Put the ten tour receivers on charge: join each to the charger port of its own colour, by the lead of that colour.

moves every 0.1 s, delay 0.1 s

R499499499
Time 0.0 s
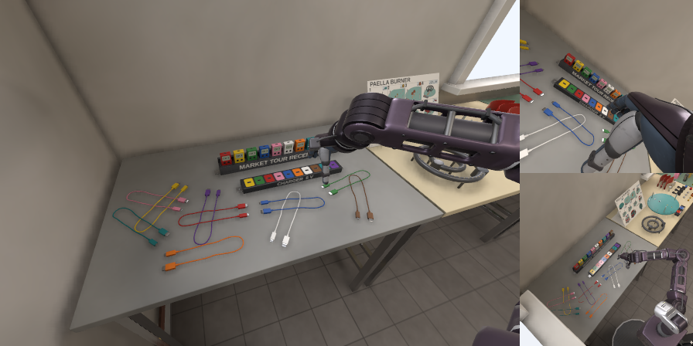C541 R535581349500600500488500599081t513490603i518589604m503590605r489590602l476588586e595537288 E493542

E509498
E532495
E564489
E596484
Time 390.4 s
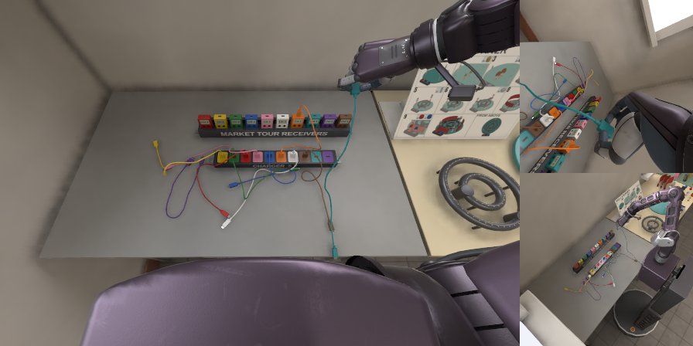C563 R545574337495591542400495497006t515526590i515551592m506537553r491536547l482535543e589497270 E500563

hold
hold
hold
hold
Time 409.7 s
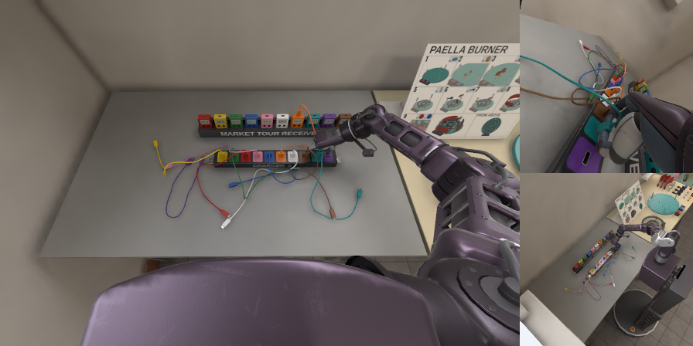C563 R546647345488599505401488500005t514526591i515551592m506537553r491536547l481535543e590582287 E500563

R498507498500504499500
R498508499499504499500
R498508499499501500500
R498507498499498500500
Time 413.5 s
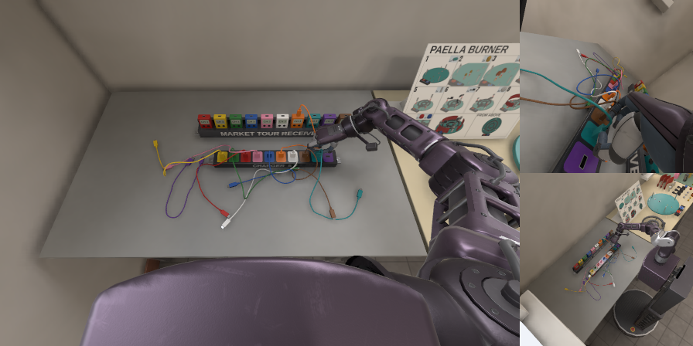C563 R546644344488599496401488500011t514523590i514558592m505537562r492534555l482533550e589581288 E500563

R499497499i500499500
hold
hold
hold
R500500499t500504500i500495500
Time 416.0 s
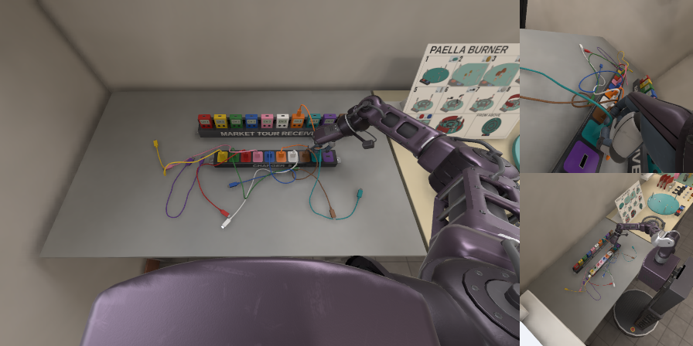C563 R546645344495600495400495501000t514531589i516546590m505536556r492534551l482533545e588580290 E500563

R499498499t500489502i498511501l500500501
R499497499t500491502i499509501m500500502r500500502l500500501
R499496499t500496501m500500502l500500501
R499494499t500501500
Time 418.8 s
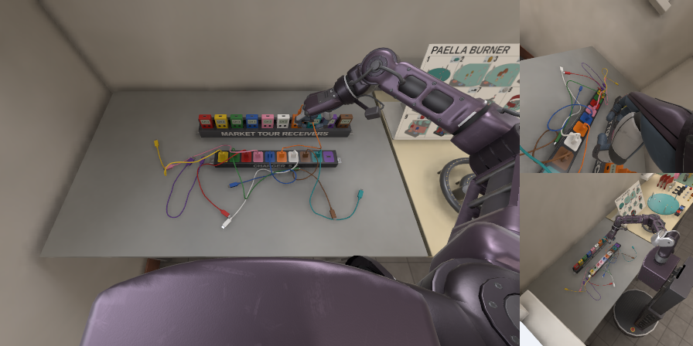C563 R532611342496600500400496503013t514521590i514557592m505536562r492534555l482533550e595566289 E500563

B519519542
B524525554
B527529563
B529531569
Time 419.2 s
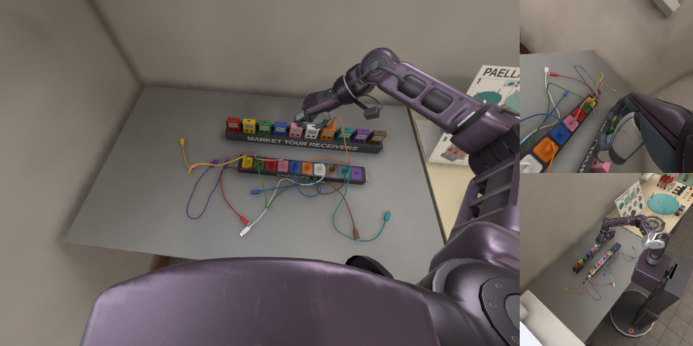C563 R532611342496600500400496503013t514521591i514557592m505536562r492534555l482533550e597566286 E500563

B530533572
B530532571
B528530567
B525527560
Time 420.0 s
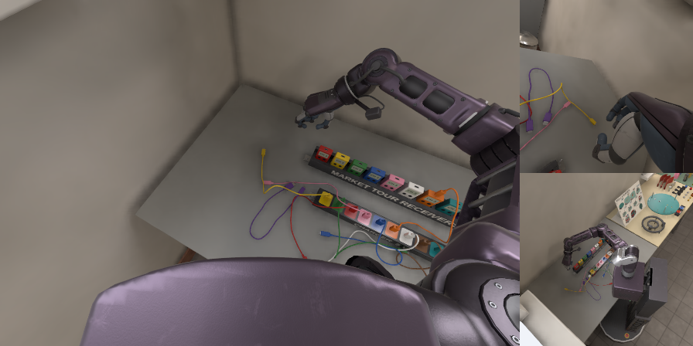C563 R533611341496600500400496503013t514521590i514557592m505536562r492534555l482533550e597566287 E500563

hold
hold
hold
hold
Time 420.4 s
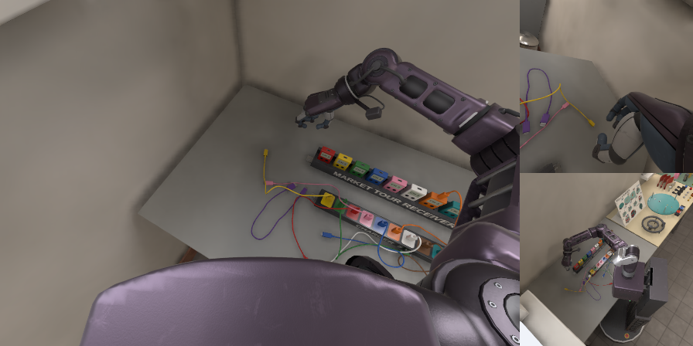C563 R533611342496600500400496503013t514521590i514557592m505536562r492534555l482533550e594566290 E500563

hold
hold
hold
R487511505
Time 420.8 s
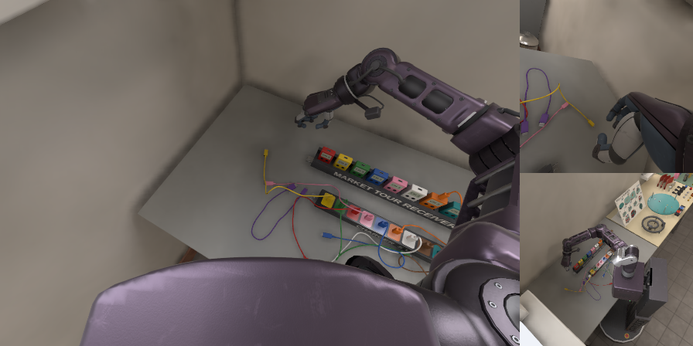C563 R532611342496600500400496503013t514521590i514557592m505536562r492534555l482533550e595566290 E500563

R474523512500501500500
R464536518500502499500
R461543519500503499500
R460548519501503499500
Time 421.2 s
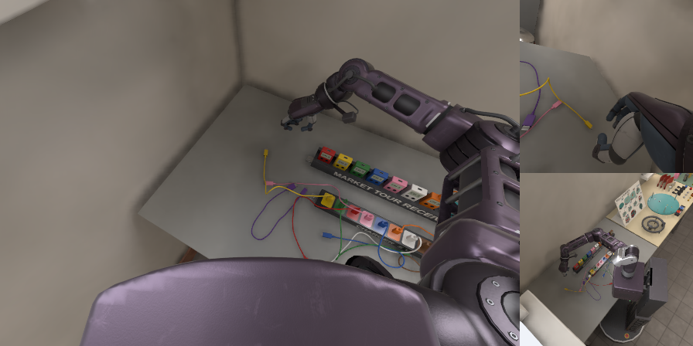C563 R523621347496600499400496505013t514521590i514557592m505536562r492534555l482533550e588570295 E500563

R462550518501503499500
R467548516501503499500
R474543512
R484534506
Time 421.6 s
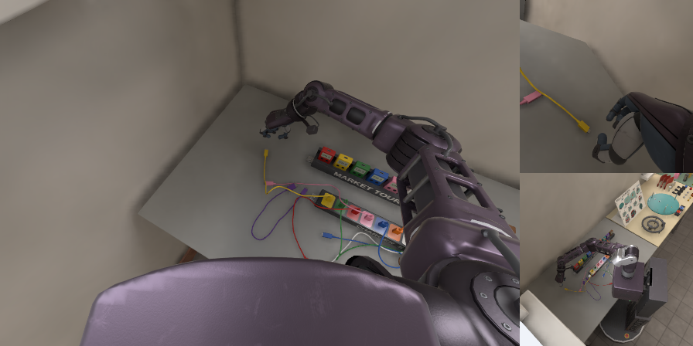C563 R508642355497600499400497509013t514521591i514557592m505536562r492534555l482533550e568582303 E500563

R493523503501501500500
R498512500
hold
R499501499
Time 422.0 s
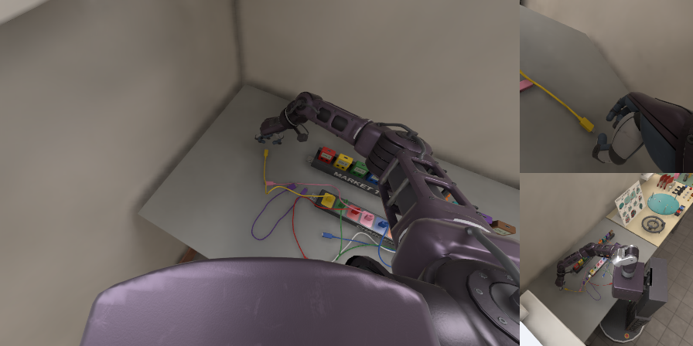C563 R506648356497600500400497509013t514521590i514557592m505536562r492534555l482533550e564585303 E500563

hold
hold
R499487496500490500500
R498477492500479500500
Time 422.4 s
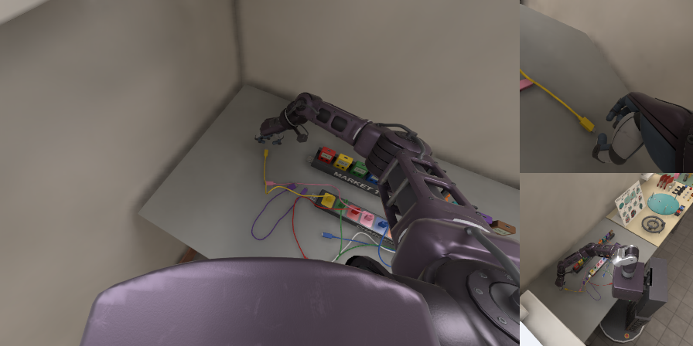C563 R506648355497600500400497508013t514521591i514557592m505536562r492534555l482533550e564585303 E500563

R497479483500469500500
R496490473500462500500
R496497469500459500500e487489510
R496499469500458499500e485482514
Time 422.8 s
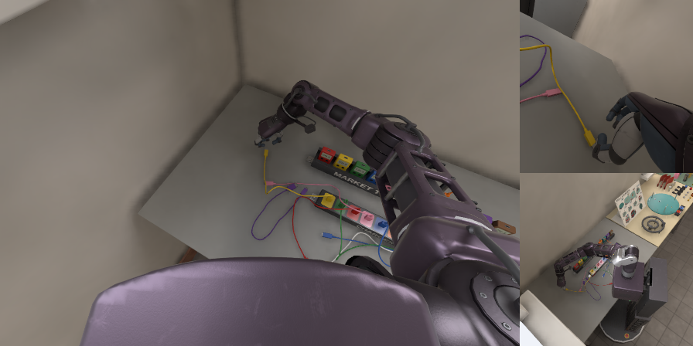C563 R505642346497600499409497458013t514521591i514557592m505536562r492534555l482533550e560581306 E500563

R496499470500458499500e482477516
R496500470500457500500e480477515
R496500469500457500500e478476514
R496501468500458500500e477477512
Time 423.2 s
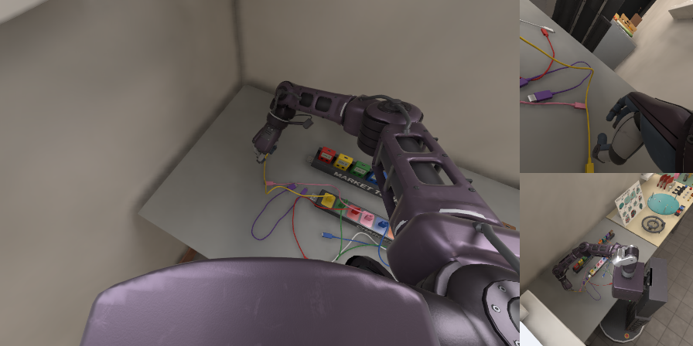C563 R504642336498600499441498419013t514521591i514557592m505536562r492534555l482533550e556574311 E500563

R497505465499459499500e475478510
R497510464499462499500e476485507
R498514472500475499500
R498515484500489500500
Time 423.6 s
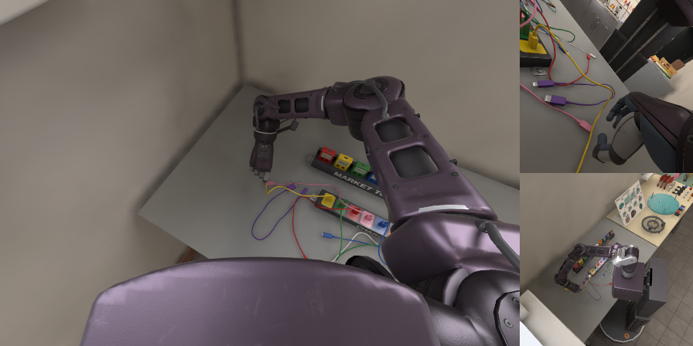C563 R503645323499600497490497401013t514521591i514557592m505536562r492534555l482533550e547566315 E500563

R499511494
hold
hold
hold
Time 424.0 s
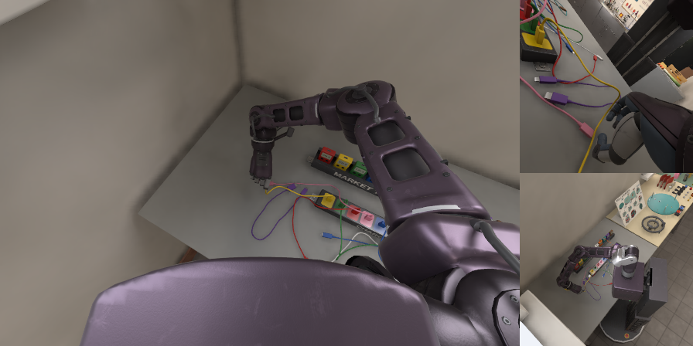C563 R503648321499600497495497400013t514521591i514557592m505536562r492534555l482533550e545568314 E500563

R506507499500501500500
R511515499500502500500
R510518499
R504515499
R500512499
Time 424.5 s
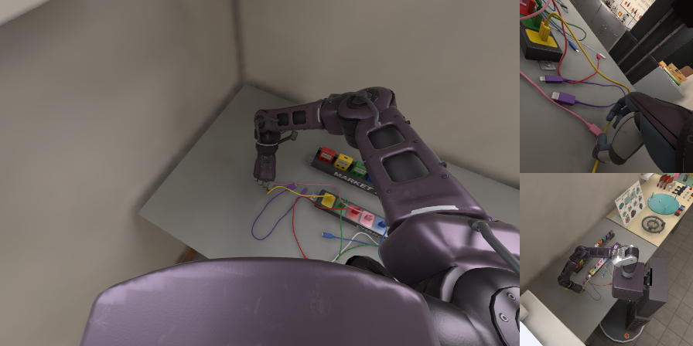C563 R506653321499600497493497400013t514521591i514557592m505536562r492534555l482533550e546571313 E500563

R499510500
R499507499
hold
R499501499
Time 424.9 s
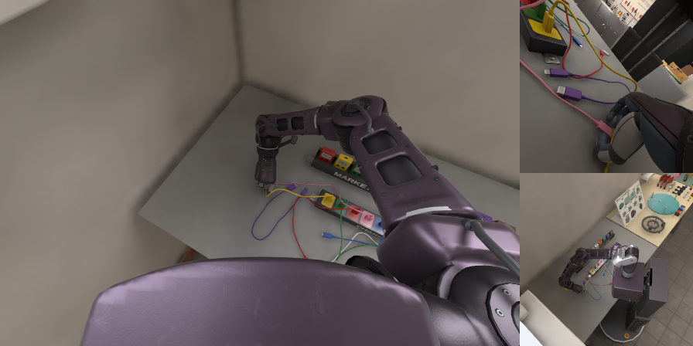C563 R506657321499600497493497400013t514521591i514557592m505536562r492534555l482533550e544574312 E500563

hold
hold
hold
hold
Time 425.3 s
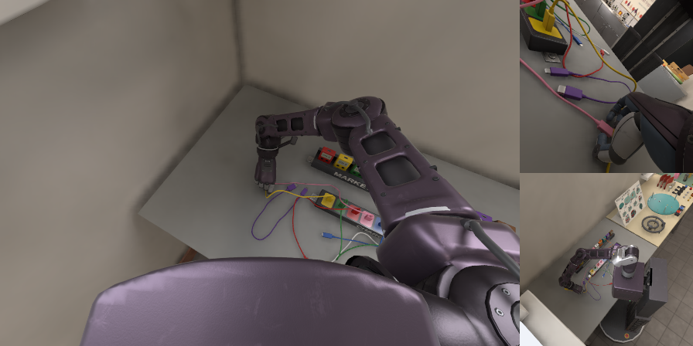C563 R506658321499600497493497400013t514521591i514557592m505536562r492534555l482533550e544574312 E500563

R499500499
R499501499
hold
hold
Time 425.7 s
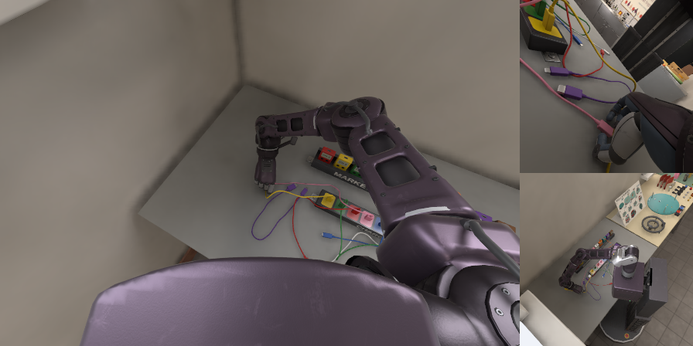C563 R506658321499600497493497400013t514521590i514557592m505536562r492534555l482533550e544574312 E500563

hold
hold
Rt500505500i500495500
hold
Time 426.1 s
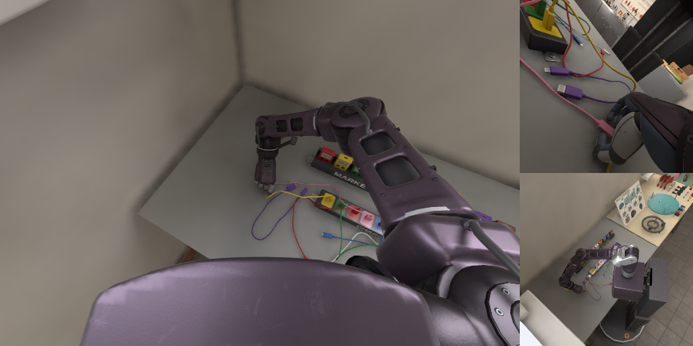C563 R506658321499600497493497400013t514521590i514557592m505536562r492534555l482533550e544575312 E500563

Ri500495500
Ri501495500
Rt500501500i500495500
Rt500497500i501495500
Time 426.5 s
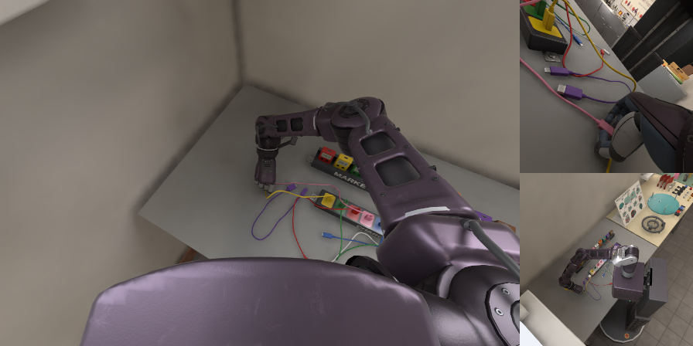C563 R506658321499600497493497400005t514526591i515551592m505536562r492534555l482533550e544575312 E500563

Rt500498500i500499500
Rt501502499i501497499
Rt501507498i501495497m500500498r500500498l500500498
Rt501508497i501494496m500500497
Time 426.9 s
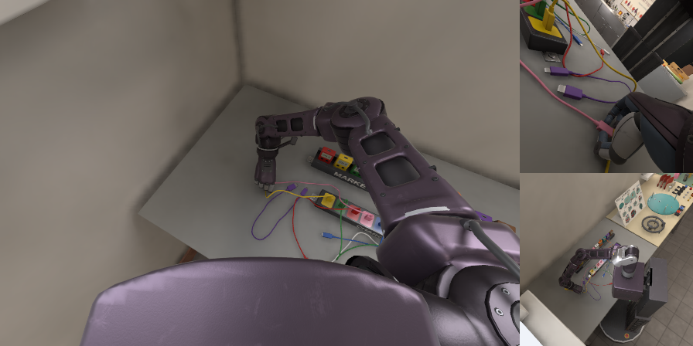C563 R506658321499600497493497400004t515525590i516548592m505536562r492534555l482533550e544575312 E500563

R502498499t501507497i501493496r500500497
R507494499i501493497m500500497l501500498
R510488499r500500498
R511483499t500507497m500500497r500500498l500500498
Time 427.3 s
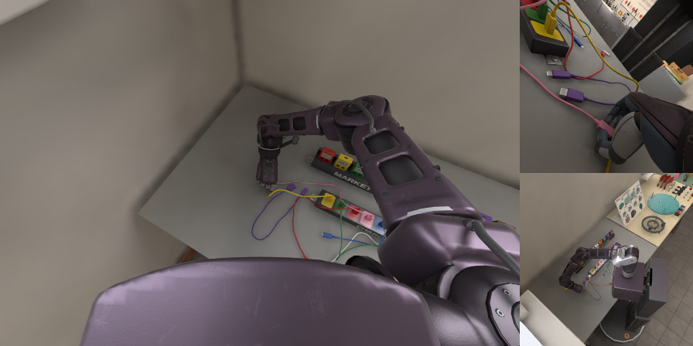C563 R508657321499600497493497400003t515526590i515548592m505536558r492534552l483533547e546574312 E500563

R507477499t500508497r500500498l500500498
R503472499
R500476499m500500498r500500498l500500498e505478505
R499487499e501486503
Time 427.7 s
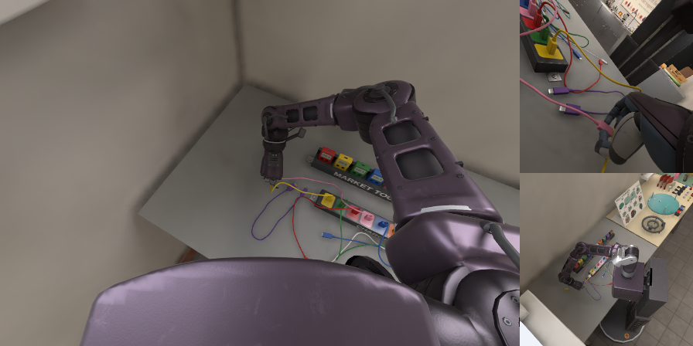C563 R511647321499600497493497400003t514526590i515548592m505536556r492533550l482533545e551567314 E500563

R499496499
Ri502492496m500501498r500501499l500501499
hold
hold
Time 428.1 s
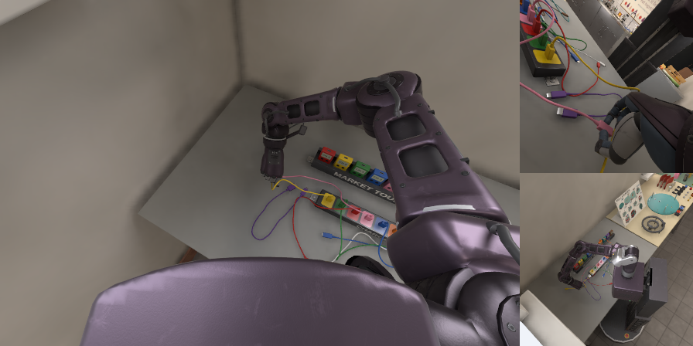C563 R511646321499600497493497400003t514527590i516548592m505537553r492534548l482534544e552564314 E500563

hold
Rr499501499l500501499
hold
hold
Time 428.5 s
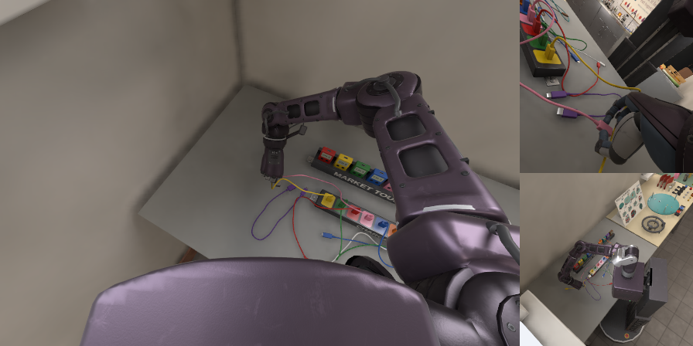C563 R511646321499600497493497400003t514527590i517548592m505537553r491535547l482535543e552564314 E500563

R505495500499510492500
R511492502497519484500
R514490503495524480500t501509496i500491495r500501499
R513492503493525480500
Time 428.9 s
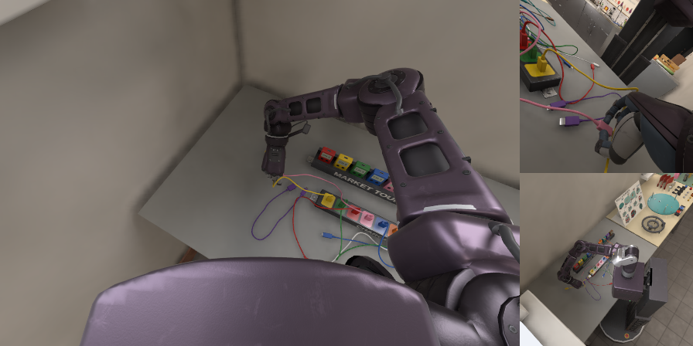C563 R514644321512599493477496403003t514527590i517548592m505537553r491535547l482535542e552562315 E500563

R513492502491525481500e494499502
R513492502490524482500e488492503
R515490502490521484500e480482505
R515489501492518487500e483482505
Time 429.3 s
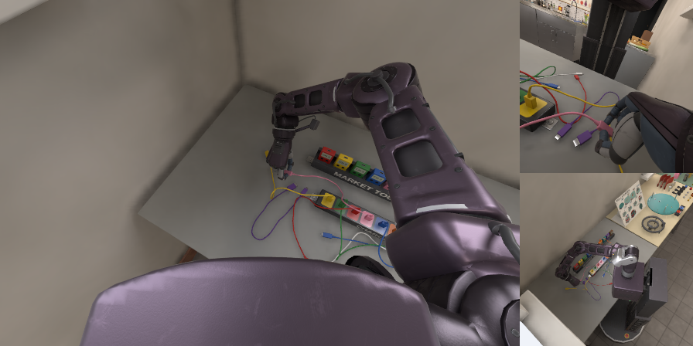C563 R520640322531591474445495416003t514527590i515548592m505537553r491536547l482535542e550561315 E500563

R510492500496511493500e494488502
hold
hold
hold
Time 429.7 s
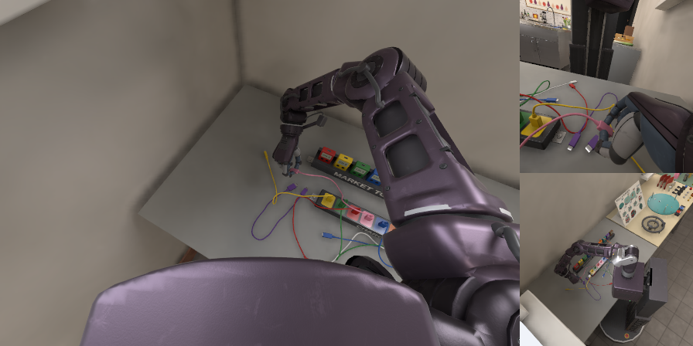C563 R524638322535587465434496425003t514527590i515548592m505537553r491536547l482535542e546556317 E500563

R499499499
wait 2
R507488498502506502500e524490498
R516476495504513505500e551477492
R524464491508522508500
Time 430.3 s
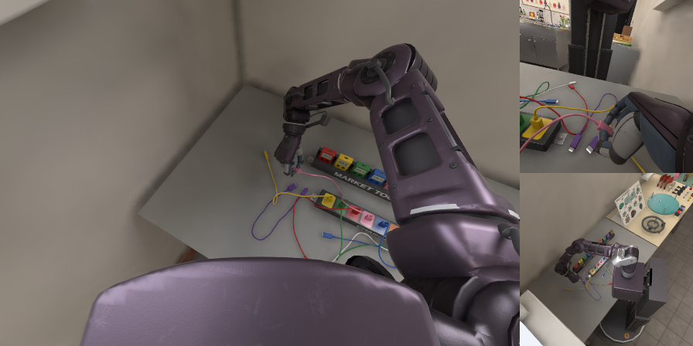C563 R526635321532588464431496428003t514527590i515548592m505537553r491536547l482535542e549555316 E500563

R527458488512527509500e590467465
R528457488514531509500e597478447
R529460488516532509500e590490434
R531465488517532507500e579498423
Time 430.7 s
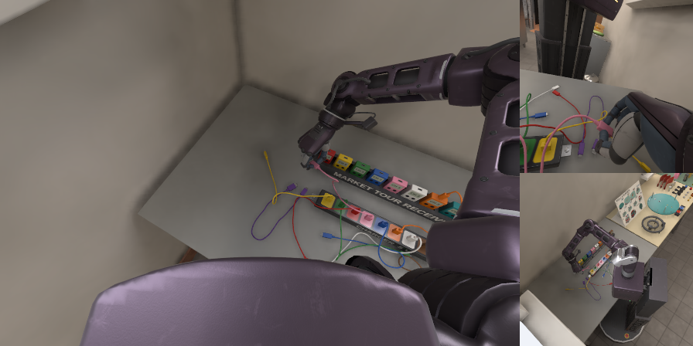C563 R536620318509596473410496457003t514527590i515548592m505537553r491536547l482535542e581542304 E500563

R532468487517532505500e566508417
R535472486517532503500e552511413
R538475486517532501500
R541478485518532499500
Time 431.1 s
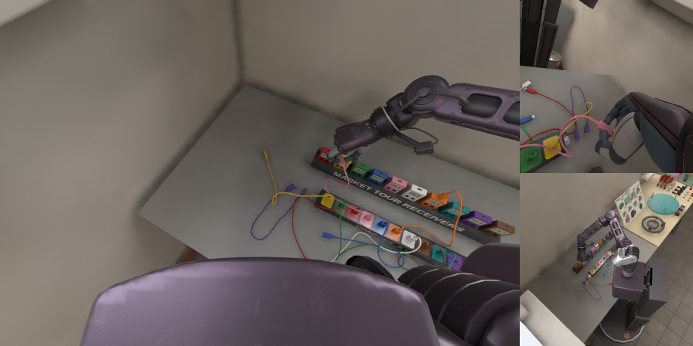C563 R549608314496600497400496499003t514527590i515548592m505537553r491536547l482535542e608544272 E500563

R543480486517531498500
R548485489516530496500
R550492492513526495500
R551503498508517496500
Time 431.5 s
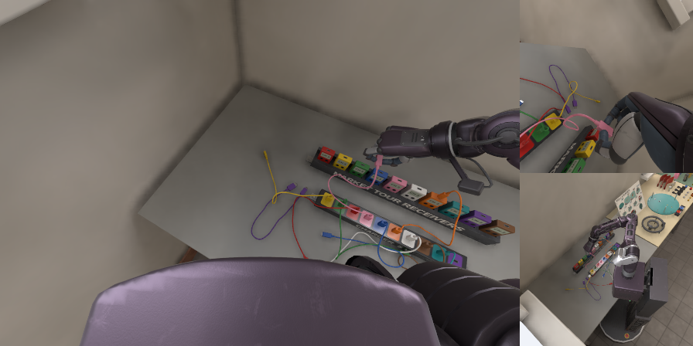C563 R567601310503598521408494538003t514527590i515548592m505537553r491536547l482535542e615552238 E500563

R550513504503508498500e496511478
R547522510501502499500e499505496
R544528513e501502507
R539533513e503495516
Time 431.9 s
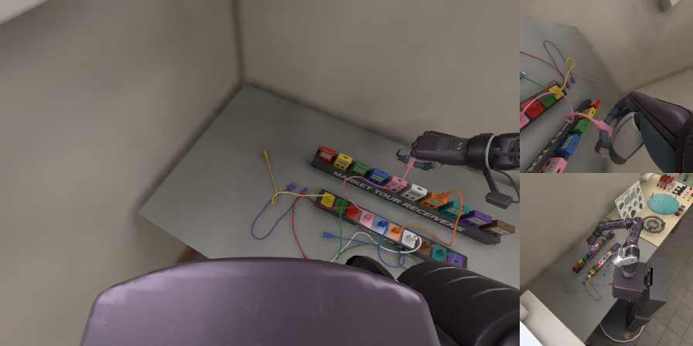C563 R589608312507596525412494548003t514527590i515548592m505537553r491536547l482535542e614557228 E500563

R534537512e504489523
R524542511e504486529
R515544510e504488534
R508537507
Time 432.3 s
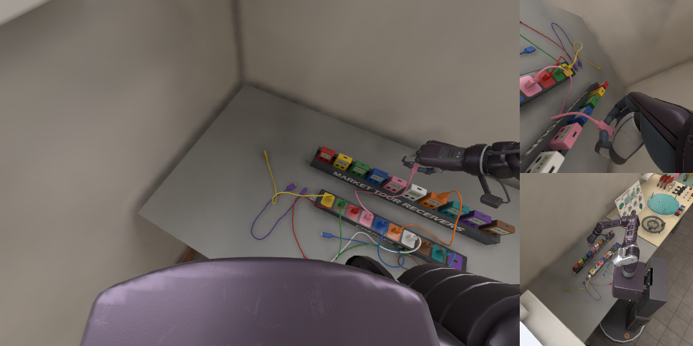C563 R599622316507597525412494548003t514527590i515548592m505537553r491536547l482535542e615554235 E500563

R503526504
R500512501500500499500
R499504500
hold
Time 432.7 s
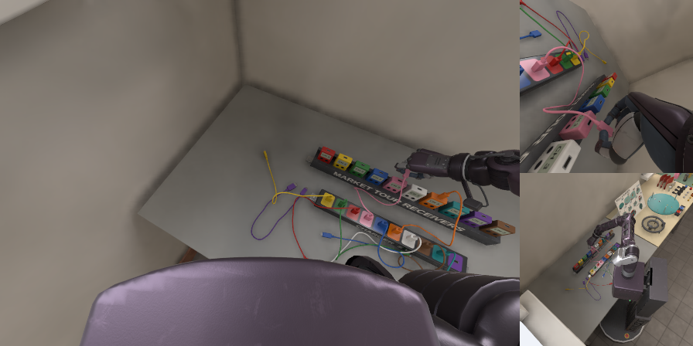C563 R601631318508597525412495548003t514527590i515548592m505537553r491536547l482535542e615552244 E500563

hold
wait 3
R498498500
hold
hold
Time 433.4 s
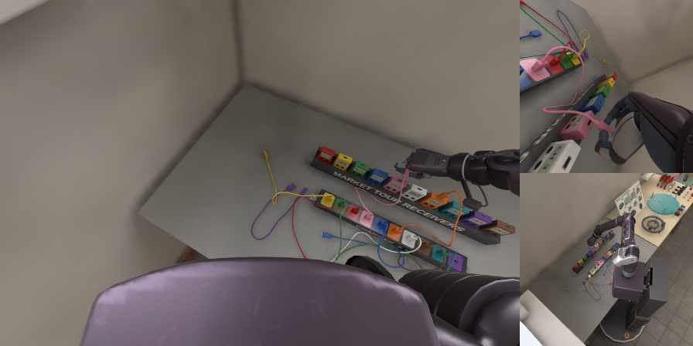C563 R601631318508596525412495548003t514527590i515548592m505537553r491536547l482535542e615552244 E500563

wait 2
R498504500
R498508500t501508497i501492496
R498509500t501507497i501493496
R499507500t501506498
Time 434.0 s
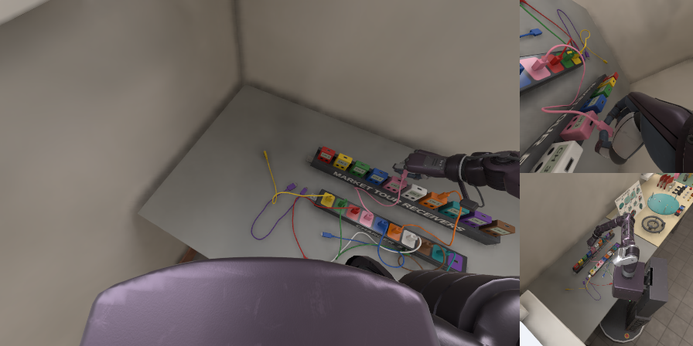C563 R601633318508597525412495548003t514527591i515548593m505537553r491536547l482535542e615552245 E500563

R499505501i501494497
R499505501m500500501r500500501l500500501
R499506499t501505498
R498506498i501495497
